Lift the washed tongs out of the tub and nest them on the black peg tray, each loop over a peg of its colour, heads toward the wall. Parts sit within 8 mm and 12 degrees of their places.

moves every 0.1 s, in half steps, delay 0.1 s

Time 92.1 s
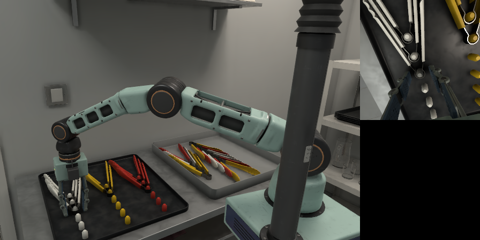C518 R414648453500600501587499549050e492543429

R511438506
R527430514
R554438529
R580456542500498500500
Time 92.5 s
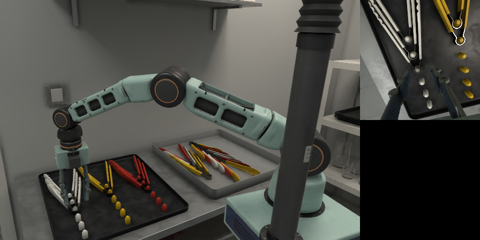C518 R418634456500600501587500549050e498530429

R595478549
R599492550
R599500550500498497500
R596500550
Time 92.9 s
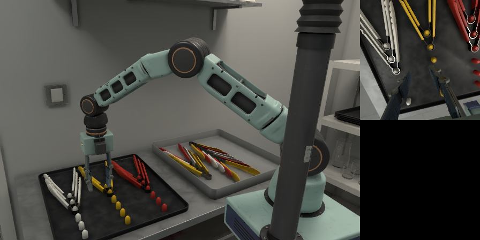C518 R439630466499600501587500550050e509514434

R599500552
R599500552e543464517
R598500551
R599500550498498499500
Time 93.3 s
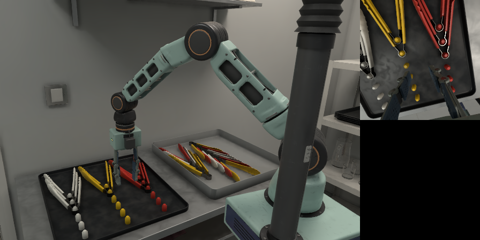C518 R460630477500600501586500550050e519506438

R599500550
R598500551
R598500551501498498500
R599500552
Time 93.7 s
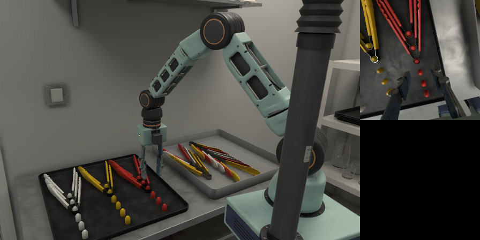C518 R482630488500600500586500551050e530500444

R598500551
R598500551
R599500552
R600500551501498498500
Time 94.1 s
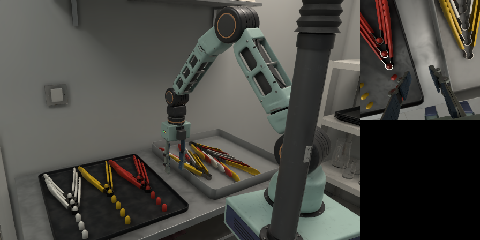C518 R503630500499600500585500552050e540497449

R600504551
R598506551498498499500
R586512547
R571520537
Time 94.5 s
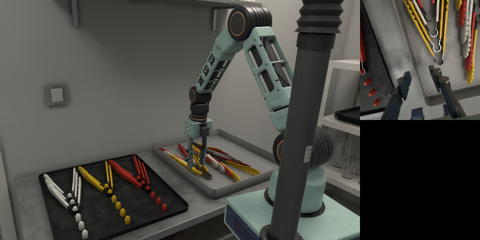C518 R524631511500600499585501553050e549497456

R549526525
R531526515
R512516507
hold
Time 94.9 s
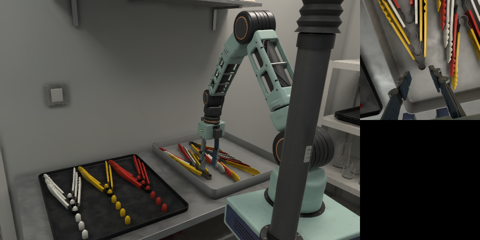C518 R534636516500600499585501553050e551500461

hold
hold
R502526501
R504552501500498500500
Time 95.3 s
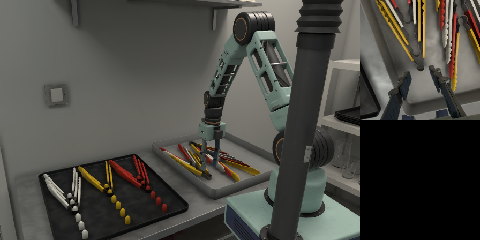C518 R534637516500600500585500553050e550501462

R503556503
R500542500
R500524500
hold
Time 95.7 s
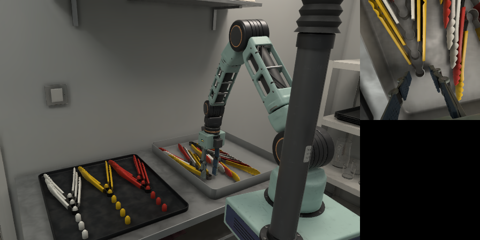C518 R534647516500600499584500554050e549506467

hold
hold
hold
R500500500500500500460
R501500498500500500460
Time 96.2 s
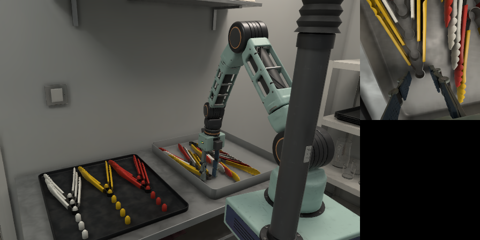C518 R534648516500600500584500554050e549506467

R500500500500500500460
R500500500500500500460
R500500500500500500469
hold
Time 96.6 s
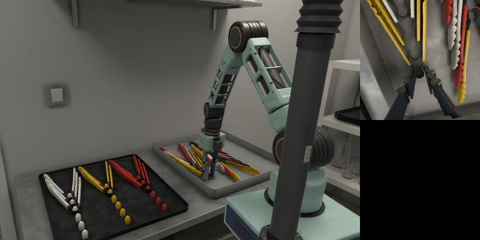C518 R534648516500600500584500554025e549506467

hold
hold
hold
hold
R500480500
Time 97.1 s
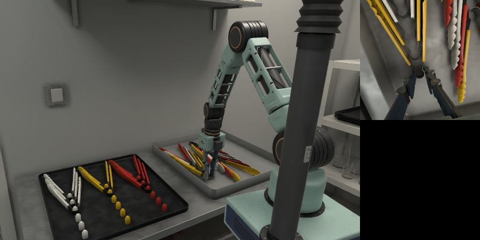C518 R534648516500600500584500554025e549506467

R500458500
R497444497
R488440493
R461444481
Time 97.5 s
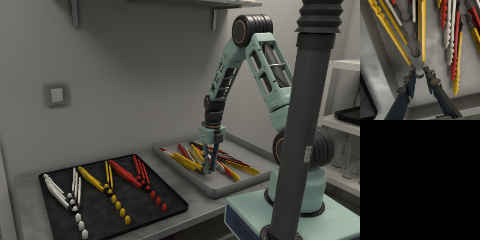C518 R533637515500600500584500554025e551500461

R433450468
R412470459501502498500
R406486454e454496465
R403498454
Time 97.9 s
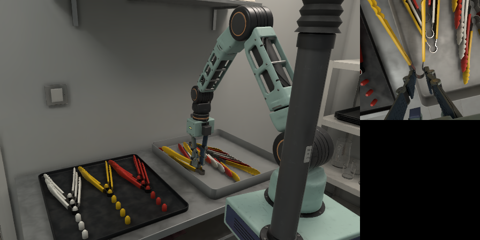C518 R516630507501600500585499553025e544497452

R404500453
R407502453
R406500454
R403500454499502502500
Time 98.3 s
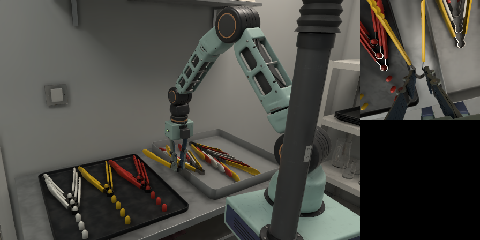C518 R496630497501600500585499553025e535499447

R406500454
R406500454
R404500453502500501500
R406500454502502501500
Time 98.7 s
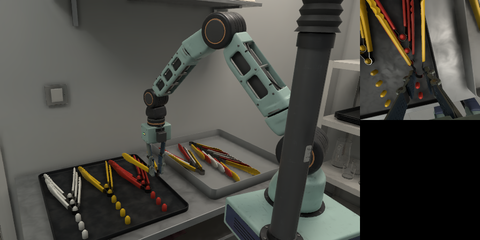C518 R475630487501600500585499552025e525503442

R404500453
R406502454
R407506455
R418514461
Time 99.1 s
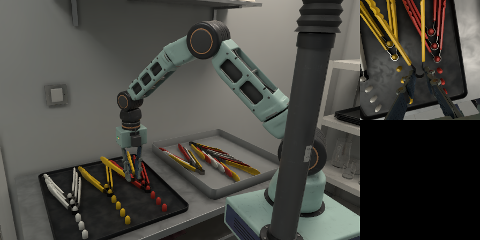C518 R455630477501600500586499552025e515510438

R431520467500502503500
R452524476
R473524486
R488516493
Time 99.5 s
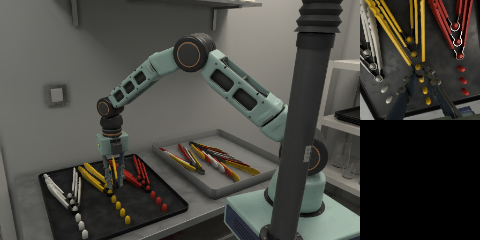C518 R444635471501600501586499551025e508517436

R496506499500500500500
hold
hold
hold
hold
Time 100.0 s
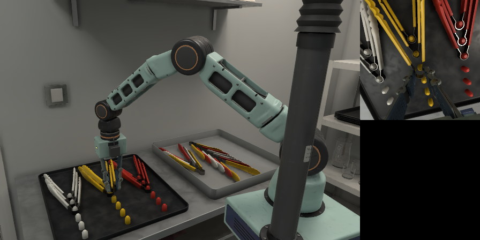C518 R443636471501600500586499551025e507517436

R503514500
R503530500
R503542500
R500542500
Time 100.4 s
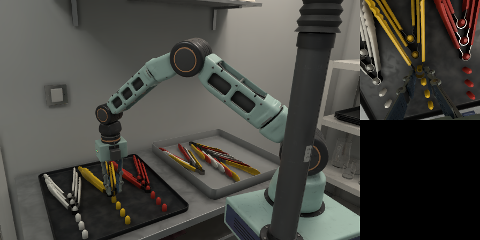C518 R444642471501600500586499551025e506520437

R500536500
R500524500500500503500
R500514500
hold
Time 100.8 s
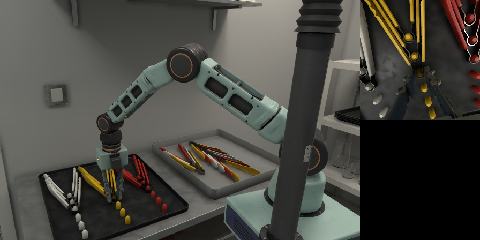C518 R444648471500600500586500551025e504523438

hold
hold
R500498500500500500525
hold
hold
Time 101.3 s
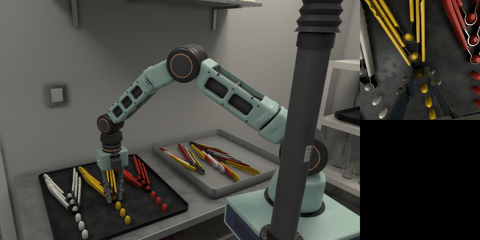C518 R444647471500600500586500551029e504523438

hold
hold
hold
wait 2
R500482500
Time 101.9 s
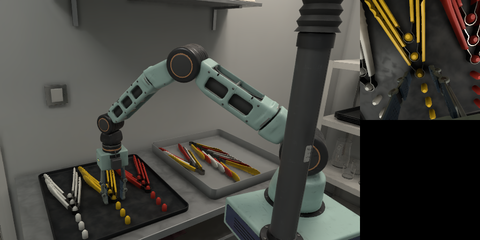C518 R444647471500600500586500551050e505523438

R502460501
R512436507
R526428516
R553438533
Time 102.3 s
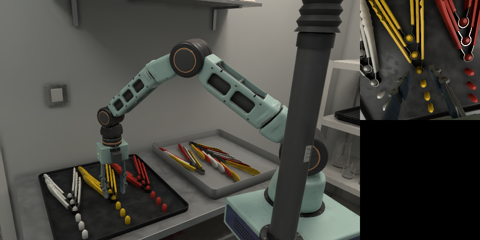C518 R445637472500600501586500551050e510515437

R576458549
R592478562e547464518
R594494561500498497500
R594500561
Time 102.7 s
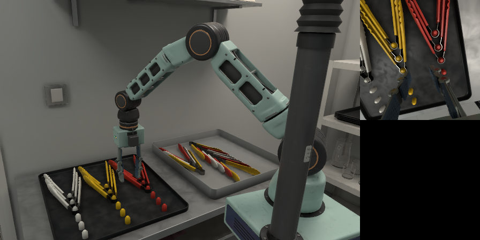C518 R462630483499600500586500551050e520507441

R596500563500498500500
R596500563500498500500
R594500561
R593500560
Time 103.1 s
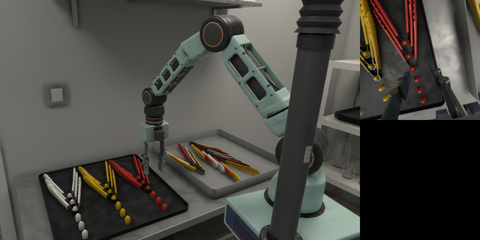C518 R483630497500600500585500552050e530502448

R593500560
R596500563501498498500
R596502560
R597502561
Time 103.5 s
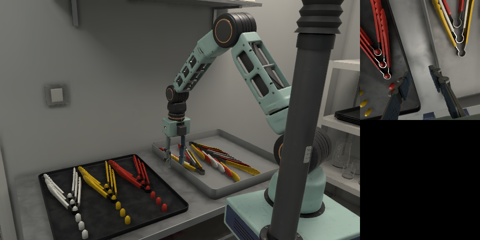C518 R503630510500600500585500553050e539501454

R593506560500498500500
R584514555
R570520547
R547524531
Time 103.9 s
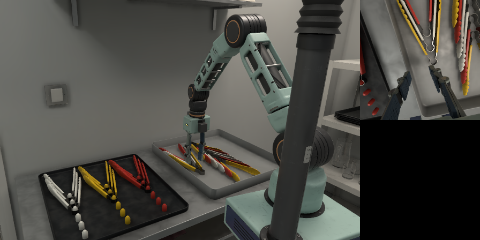C518 R522632522499600500584501554050e547503462

R529526518
R511516509
hold
hold
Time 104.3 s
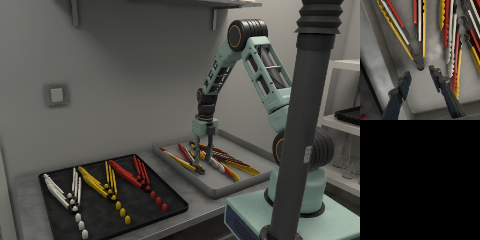C518 R528636526500600500584500554050e548505465

R500500497
R500506500
R502530501
R503554503
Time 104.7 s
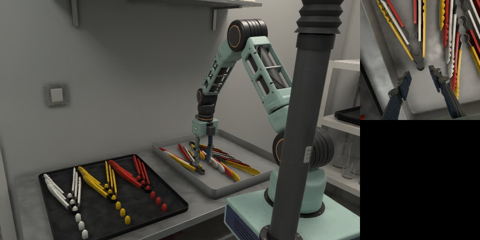C518 R528637526500600500584500554050e547506466

R502558501
R500544500
R501522498
R500506500
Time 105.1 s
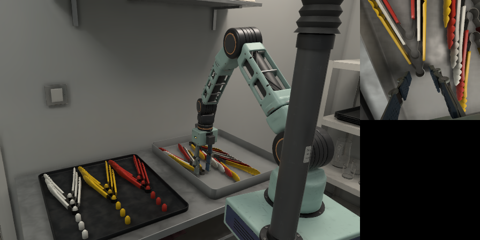C518 R528648526500600500584500554050e546511471

hold
hold
R500500500500500500460
R500500500500500500460
R500500500500500500460
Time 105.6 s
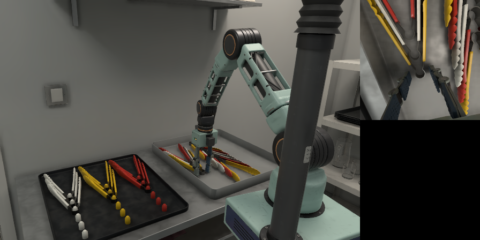C518 R528648526500600500584500554043e546511471

R500500500500500500463
hold
hold
hold
